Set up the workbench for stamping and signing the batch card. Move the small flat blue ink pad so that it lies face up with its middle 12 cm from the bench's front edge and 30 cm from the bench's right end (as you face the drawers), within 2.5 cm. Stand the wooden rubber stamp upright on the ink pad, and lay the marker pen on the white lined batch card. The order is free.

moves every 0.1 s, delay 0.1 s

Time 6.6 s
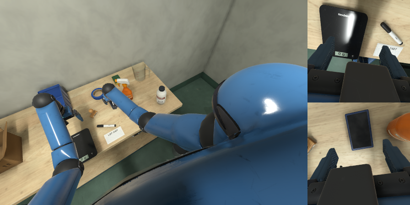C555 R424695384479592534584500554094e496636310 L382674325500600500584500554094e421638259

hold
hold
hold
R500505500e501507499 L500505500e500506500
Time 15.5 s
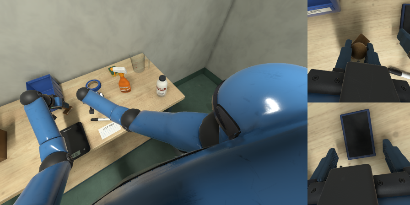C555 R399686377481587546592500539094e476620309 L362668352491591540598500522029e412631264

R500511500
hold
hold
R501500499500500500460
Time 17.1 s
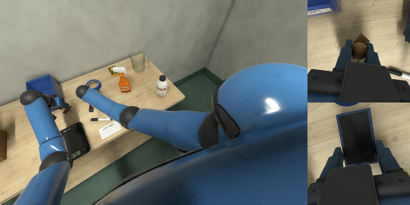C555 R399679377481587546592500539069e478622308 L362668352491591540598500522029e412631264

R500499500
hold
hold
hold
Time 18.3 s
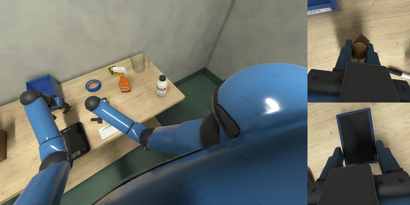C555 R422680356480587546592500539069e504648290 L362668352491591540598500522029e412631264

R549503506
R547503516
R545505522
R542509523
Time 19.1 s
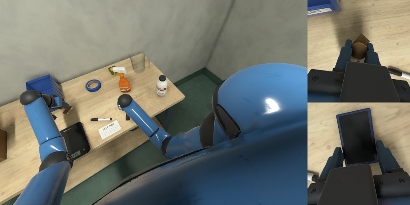C555 R454688366481587546592500539069e522654286 L362668352491591540598500522029e412631264

R500507499
hold
hold
hold
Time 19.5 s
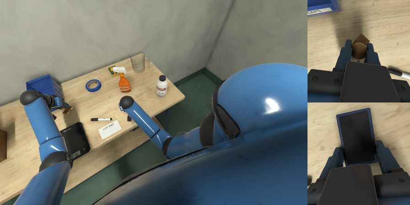C555 R454690366481587546592500539069e523655286 L362668352491591540598500522029e412631264

R507488501
R516478502
R530483504
R542494506
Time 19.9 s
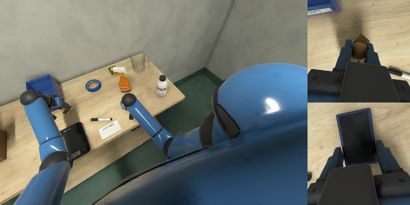C555 R462684367481587546592500539069e526655284 L362668352491591540598500522029e412631264

R548499506
R545501506
R533507504
R520513503
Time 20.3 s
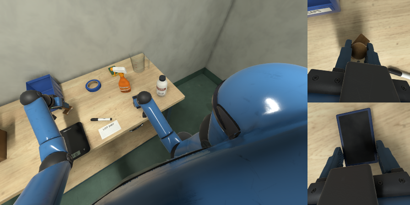C555 R480685370480587546592500539069e533657279 L362668352491591540598500522029e412631264

R509514501
R503511500
R501506500
hold
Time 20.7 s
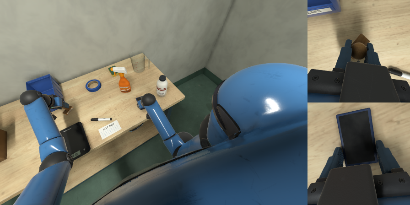C555 R483690370481587546592500539069e535657277 L362668352491591540598500522029e412631264

hold
R500501500500500500525
hold
hold
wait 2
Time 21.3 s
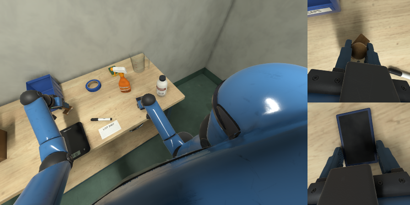C555 R483690370481587546592500539081e535657277 L362668352491591540598500522029e412631264

hold
hold
hold
R503489498 L510499502
R507473497 L527500506500499500500
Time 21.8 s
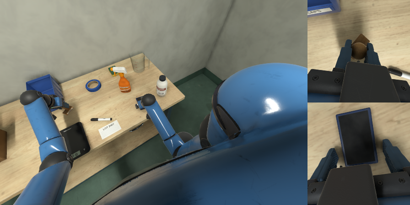C555 R483690370481587546592500539094e535657277 L363668352491591540598500522029e413631264

R517465493501500501500 L541500508500498500500
R532468487502500501500 L550500510500497500500
R543475484503500502500 L552500510500495500500
R548479487504500503500 L552500510500494500500
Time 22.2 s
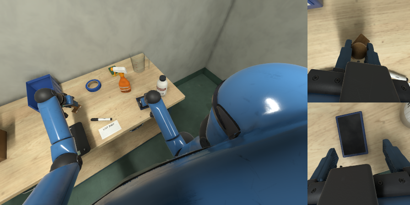C555 R493676366480585548592500539094e539657270 L381668356489591539597500526029e424636264

R549480494505500503500 L552500510500493500500
R549481502505500502500 L551500511500492500500
R549481510505500502500 L550501511500492499500
R548481517505501502500 L550501511500492499500
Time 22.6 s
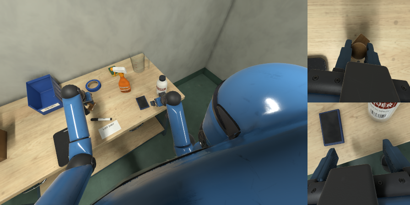C555 R514667365476581554592502539094e540657264 L404668361485591538593500537029e435639265

R545483519504501502500 L551501511500492500500
R540485519503500501500 L551500511500492500500
R528489514502500501500 L551499511500491500500
R513495506 L551500510500491500500
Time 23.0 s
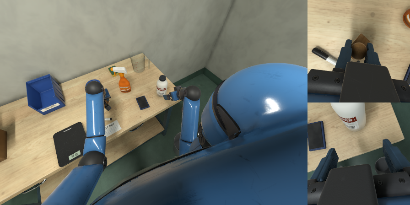C555 R533660372473577558592502539094e539657272 L426669365480591536587500549029e446637269

L551501510500492499500
L551500510500492499500
L551500510500493500500
L551501510500494500500
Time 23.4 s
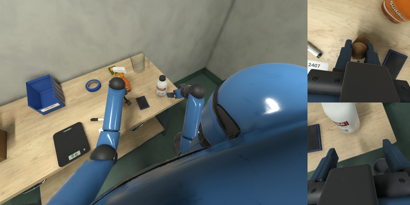C555 R534660373473576559592502539094e540657272 L449669370476591532580500560029e457632274

L551502510500495500500
L551505510500496500500
L545509509
L534514507501499499500
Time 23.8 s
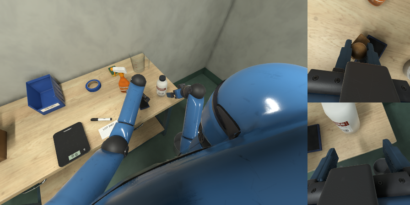C555 R534660373473576559592502539094e539657272 L472671375473591530576501566029e468623280

L521516504
L508515501
R500499500 L501510500
L499504500
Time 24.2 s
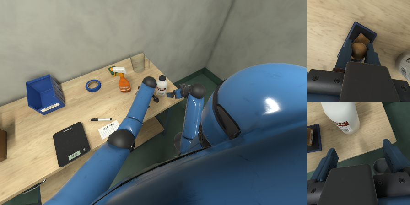C555 R534660373473576559592502539094e539657272 L479678376473591531575500566029e471620282

hold
R500500500
hold
L499501500500500500526
